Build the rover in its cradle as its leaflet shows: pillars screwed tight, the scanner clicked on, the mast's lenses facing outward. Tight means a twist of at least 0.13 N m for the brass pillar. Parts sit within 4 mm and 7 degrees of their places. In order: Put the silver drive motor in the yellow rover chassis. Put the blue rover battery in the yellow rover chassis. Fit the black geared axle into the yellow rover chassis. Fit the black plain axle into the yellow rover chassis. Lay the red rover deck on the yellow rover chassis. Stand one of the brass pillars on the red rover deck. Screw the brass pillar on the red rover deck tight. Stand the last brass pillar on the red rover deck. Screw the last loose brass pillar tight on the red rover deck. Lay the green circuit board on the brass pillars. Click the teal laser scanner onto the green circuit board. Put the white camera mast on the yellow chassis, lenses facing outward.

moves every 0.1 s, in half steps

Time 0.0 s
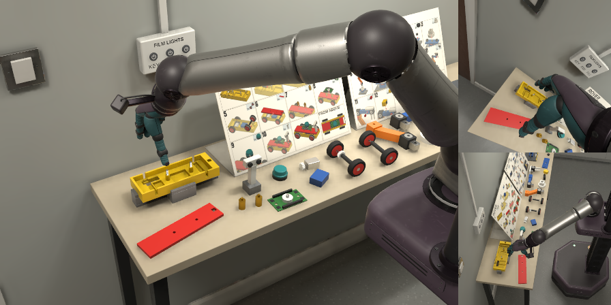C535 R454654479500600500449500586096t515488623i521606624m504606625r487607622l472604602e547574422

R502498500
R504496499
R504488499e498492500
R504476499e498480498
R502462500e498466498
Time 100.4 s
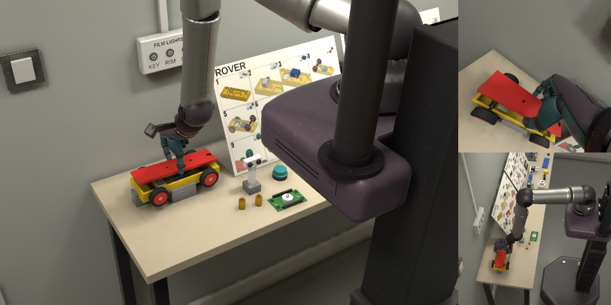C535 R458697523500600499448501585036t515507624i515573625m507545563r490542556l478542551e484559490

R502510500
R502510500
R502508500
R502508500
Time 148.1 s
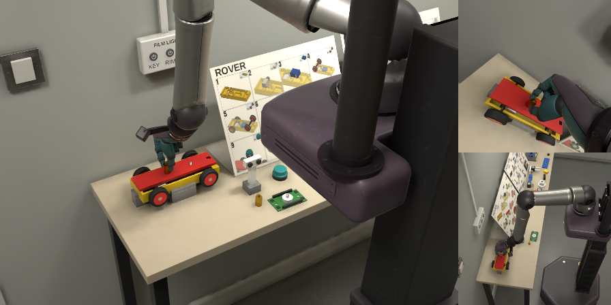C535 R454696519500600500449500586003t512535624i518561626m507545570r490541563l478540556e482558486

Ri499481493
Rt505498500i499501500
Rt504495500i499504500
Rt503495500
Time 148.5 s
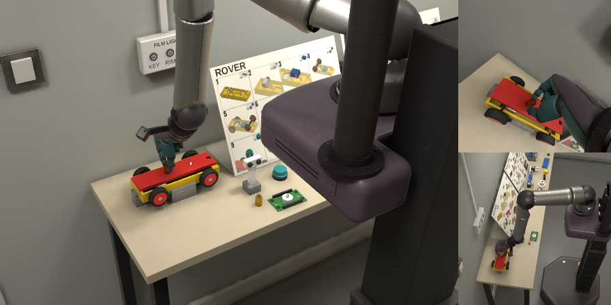C535 R454696519500600500449500586007t517532624i515564626m507545570r490541563l478540556e482558486

Rt496497499i503502499
Rt489501500i509499500
Rt486505500i513495500
Rt488507500i511493500
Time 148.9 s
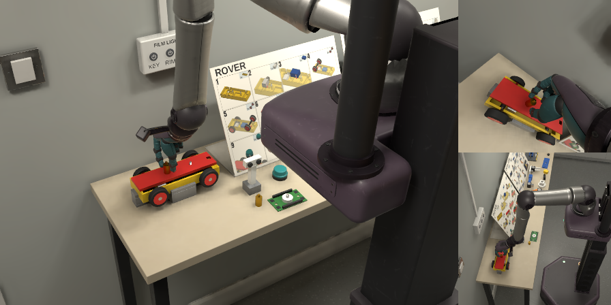C535 R454696518500600500449500586006t505533624i526563626m507545570r490541563l478540556e482558486

Rt497509500i504491499
Rt507513498i496487497
Rt514516497i492483495
Rt515509498i493487495
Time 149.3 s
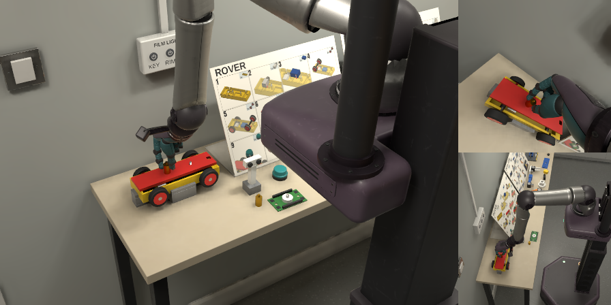C535 R454696519500600500449500586000t505540624i527556626m507545570r490541563l478540556e482558486

Rt514509498
Rt514510497i494487494
Rt514511496
Rt515513495i494485493
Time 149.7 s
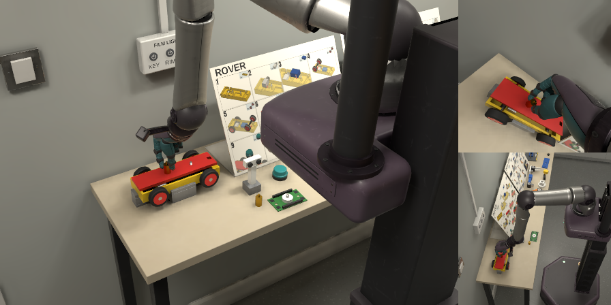C535 R454696519500600500449500586000t506539624i524558626m507545570r490541563l478540556e482558486

Rt515514494
Rt516515494
Ri497483493
Rt516517494
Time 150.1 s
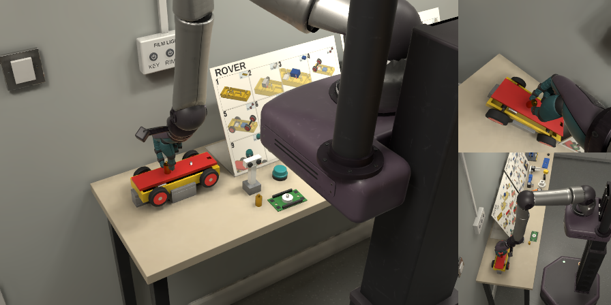C535 R454696518499600500449500586001t506536623i518560626m507545570r490541563l478540556e482558486

Rt512497501i496502500
Rt511495500i498504500
Rt507494500i499505500
Rt501496500i502504500
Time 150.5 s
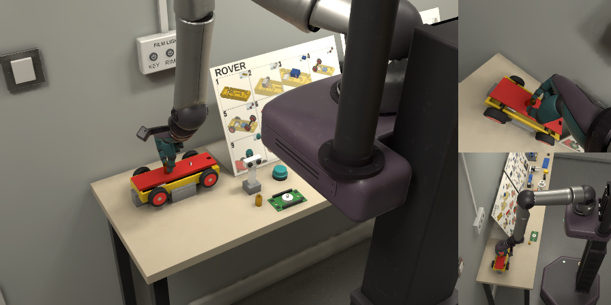C535 R454696518500600500449500586009t517531624i515565626m507545570r490541563l478540556e482558486

Rt492499500i507501500
Rt487503500i512497500
Rt486507500i512493500
Rt493508500i507492499
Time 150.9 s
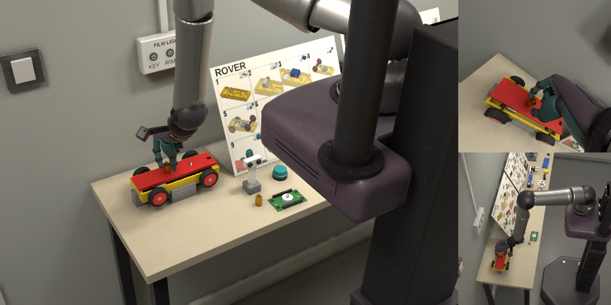C535 R454696519500600500449500586004t503534624i528561626m507545570r490541563l478540556e482558486

Rt503511499i499489498
Rt511515497i493485495
Rt513515496i492483494
Rt514509499i494487496
Rt514509498i495487495
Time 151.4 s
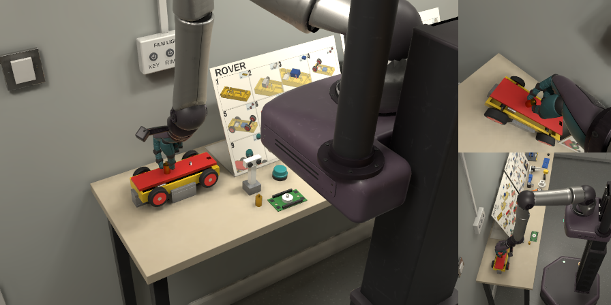C535 R454696519500600500449500586000t506539624i526557626m507545570r490541563l478540556e482558485

Rt515511496i495486494
Ri494486493
Rt515513494i494485493
Rt516514494i495484493
